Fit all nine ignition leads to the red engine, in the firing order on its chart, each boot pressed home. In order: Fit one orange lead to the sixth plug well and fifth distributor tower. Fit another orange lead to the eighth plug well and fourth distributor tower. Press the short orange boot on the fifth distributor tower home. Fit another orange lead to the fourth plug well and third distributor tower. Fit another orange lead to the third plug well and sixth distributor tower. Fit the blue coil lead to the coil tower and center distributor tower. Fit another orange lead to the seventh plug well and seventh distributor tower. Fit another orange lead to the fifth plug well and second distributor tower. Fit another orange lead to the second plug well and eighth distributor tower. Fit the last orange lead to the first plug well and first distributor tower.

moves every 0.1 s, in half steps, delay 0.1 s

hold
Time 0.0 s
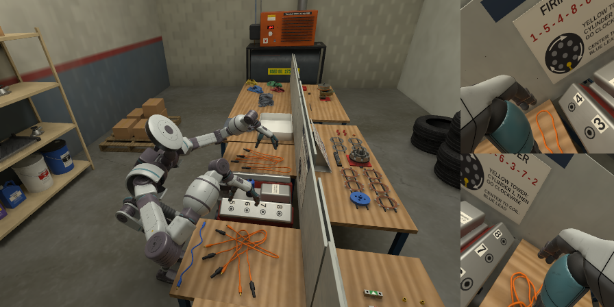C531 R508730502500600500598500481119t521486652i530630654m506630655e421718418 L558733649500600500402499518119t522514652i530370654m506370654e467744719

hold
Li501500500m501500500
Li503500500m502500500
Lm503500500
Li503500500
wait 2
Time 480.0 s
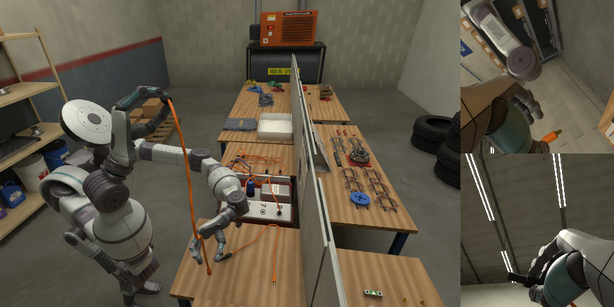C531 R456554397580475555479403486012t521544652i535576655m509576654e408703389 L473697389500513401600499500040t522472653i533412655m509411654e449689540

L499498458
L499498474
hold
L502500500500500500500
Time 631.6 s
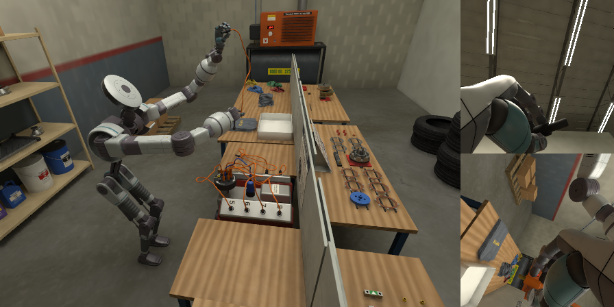C531 R513682693567528569428502569017t522538653i534577654m509574654e428666550 L495539684557474422515597479012t521461653i535428655m508429654e407662763

Rt500503500i500496500m500495500
Rt500503500i500496500m500495500
Rt500499500i500496500m500498500
Rt500502500i500499500m500499499
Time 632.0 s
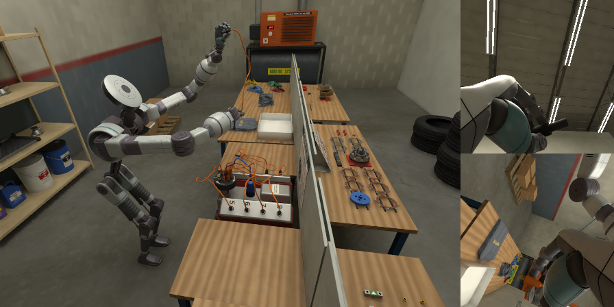C531 R513682693567528569428502569011t522540653i534573655m509569655e428666550 L495539684557474422515597479012t521461653i535428655m508429654e407662763

Rt500509498i499498499m500496498
Rt501516496i499496498m499494497
Rt501517495i499494498m499493497
Rt501516495i499492497m499491496
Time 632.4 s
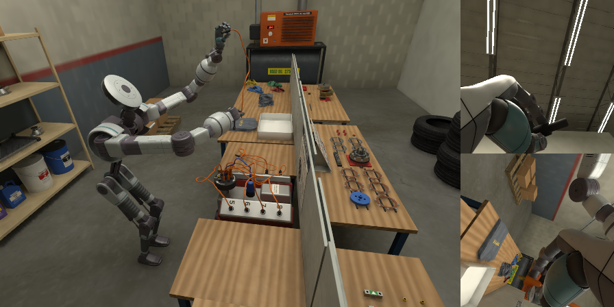C531 R513682693567528569428502569009t522541653i534573654m509569654e428666550 L495539684557474422515597479012t521461653i535428655m508429654e407662763

hold
hold
Rt502519493i498491497m499490495 L508530502512504498500
Rt503528489i497487495m499486493 L516564505522506497500t504465486i496518493m499516492
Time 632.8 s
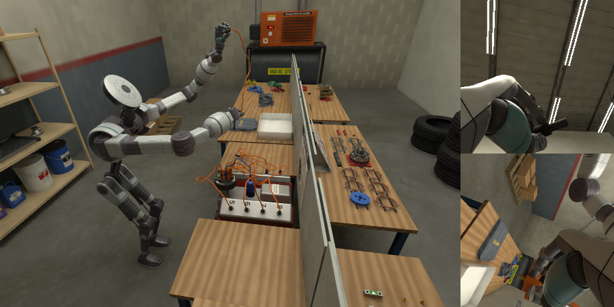C531 R513682693567528569428502569008t522542653i534572654m509568654e428666550 L495540684557475422515597480012t521461653i535428655m508429654e406661764

Rt503529489i497486495 L522588515530508495500
R496502498 L526602513536510495500t504466487
R485512475504504500500m499486493 L528606513538512497500
R470522447508508498500 L528608507538512497500
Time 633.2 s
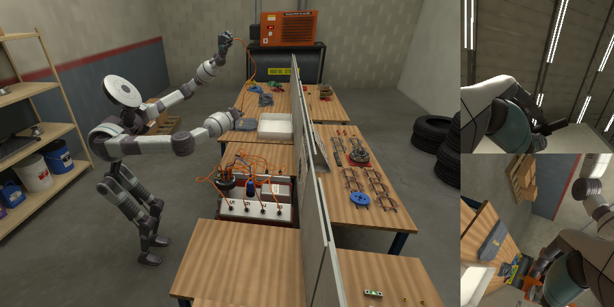C531 R512683692567528569428502569007t522542653i533572654m509568654e427666547 L500559686552491415518598500012t521461653i535428655m508430654e398658769

R455530420512512496500 L526606503538512497500t504467488i496517494m500515493
R447532410512512496500 L524604501538512495500
R443536410512514496500 L524602503538512493500
R443536414510516498500 L526604507536514491500e521488481
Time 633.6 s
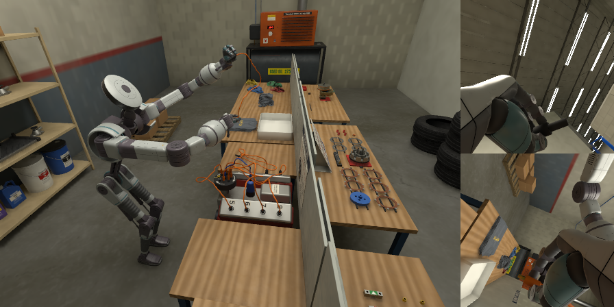C531 R504688678573522565434498575007t522542653i533571654m510568654e423672530 L504580687545510411521595521012t521461653i535427655m508430655e398657769

R445538414508516500500t503530489i498485495m497485493 L526604507532516487500
R445536414508516500500 L526602505531518481500
R445536412508516498500 L526600501529520479500
R445536412506518500500 L524594499525522477500
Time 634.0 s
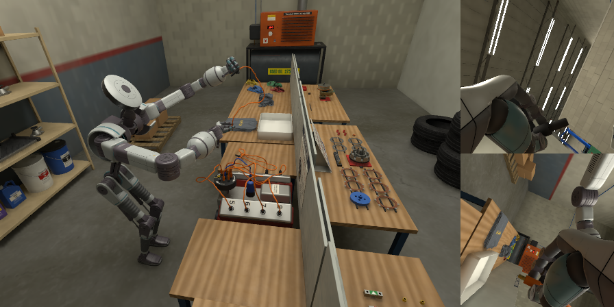C531 R491696657582517555445492583007t522542653i534571655m509568655e409679503 L510606689537528411536583542012t521461653i534427655m509430655e406658763

R445536412504518502500 L522592499523522477500
R445532414502518502500 L522590499523522477500
R445534414500518502500t503531488i497485494m499484492 L522592499525522475500e546496446
R445534414500518504500 L522592499525522475500e544494443
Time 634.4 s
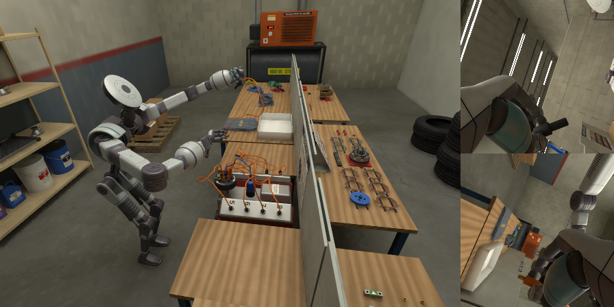C531 R480704638588517544457490590007t522542653i534571655m509568655e395678487 L514626689528537412556568547012t521461653i534427655m509430655e416659753

R445534412500520504500 L522594495523518477500e540498451
R445534414498520504500 L524602491521512477500e527508467
R447534414496520506500 L524606487519502479500
R447532416496520508500 L523606485513490482500
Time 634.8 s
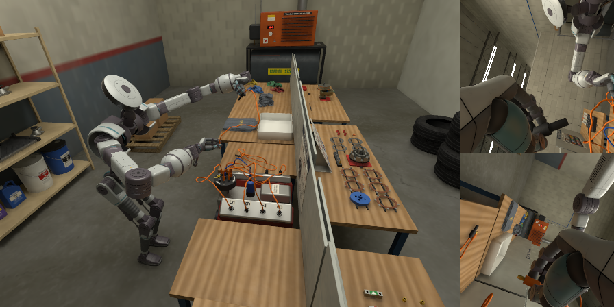C531 R468711619593519531471490595007t522542653i534571654m511568655e380675474 L519648688526546415572550549012t521461653i534427655m509430655e421661747

R445532416494520508500 L521606481506478486500
R445534416492518508500 L519608479502468488500
R445532414492518510500e423472461 L519606475498462488500
R449536414492518512500e425470465 L519606473496460490500
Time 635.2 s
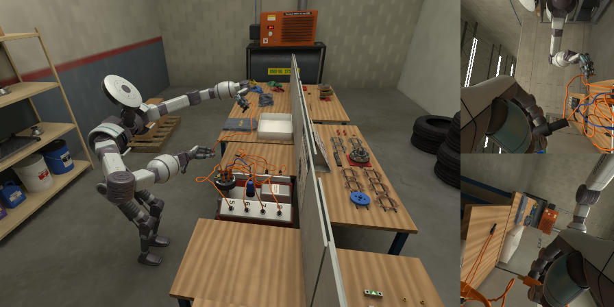C531 R458717602595525518483492598007t522542653i534571654m511568655e368672466 L523668684541547422568541561012t521461653i534428655m509429655e416669755

R461550425492516510500 L519602471494460492500
R476570439492514508500 L521600471492460496500e457542541
R503582464494508506500 L521594473490460500500
R526580489 L521590473490460502500
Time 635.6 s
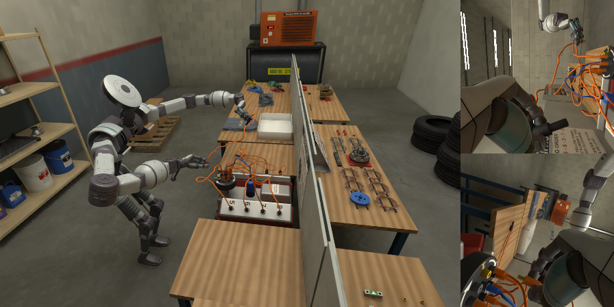C531 R449730585595532505495498600007t522542653i534571654m511568655e355673459 L529692678566542438549540578012t521461653i534428655m509429655e403681767

R544558501 L521588475490462504500
R550532504e537516517 L519584475488462506500
R554512502e535504517 L519582475488460506500
R554506502e535504519 L517582473488460504500
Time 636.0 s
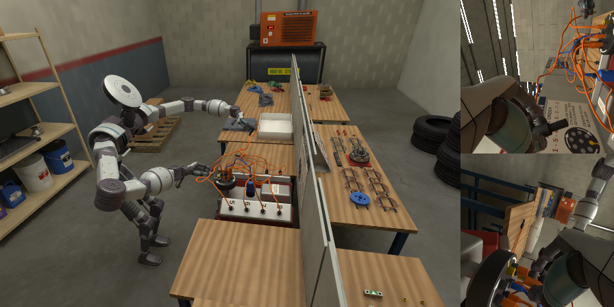C531 R459741585594533505496498600007t522542653i534571654m511568655e362678463 L534711673579541455525546585012t521461653i534428655m509429655e399691769

R550502502e530502515 L517576473488464504500
R544504501e528502515 L515574474490466504500
R534502501 L513570472490468504500
L507572464492472504500
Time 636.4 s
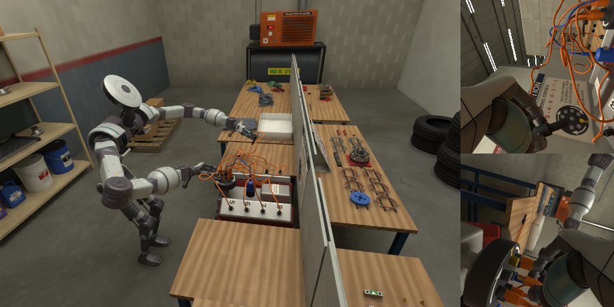C531 R469742585594533504496498600007t522542653i534571654m511568655e367678465 L538727669587541473502552585012t521461653i534428655m509429655e398707766

L503572458492474502500
L498578450492474502500
L492590442492476504500
L490586440494478502500
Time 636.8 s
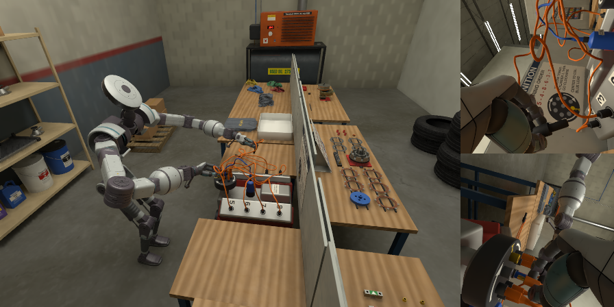C531 R470742585594533504496498600007t522542653i534571654m511568655e367678466 L538743660590542486486557581012t521461653i534428655m509429655e395734753

R502500500 L492576442496482502500
L492560446496488500500
L492544452
L493528468
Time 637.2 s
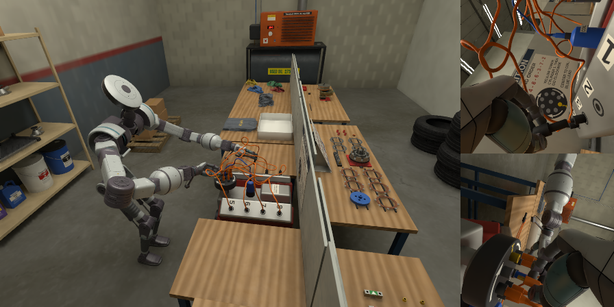C531 R470742585594533504496498600007t522542653i534571654m511568655e368678466 L536758648590543494478559578012t521461653i534428655m509429655e391754738

L498508486500498500500
L500500498
hold
hold
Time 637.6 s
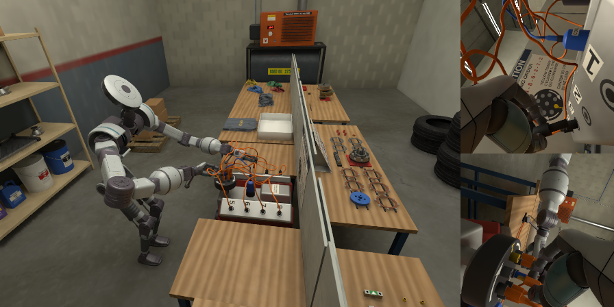C531 R470742585594533504496498600007t522542653i534571654m511568655e368678466 L536760645590542495477559578012t521461653i534428655m509429655e390756736

hold
hold
hold
hold
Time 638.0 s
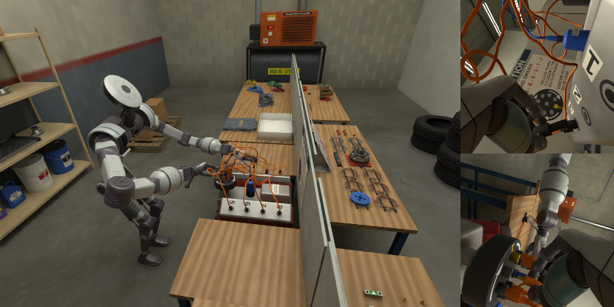C531 R470742585594533504496498600007t522542653i534571654m511568655e368678466 L536760645590542495477559578012t521461653i534428655m509429655e390756736

hold
hold
R500502500502500496500 L496516488498500502500
R498504500502500494500 L493532478498502504500
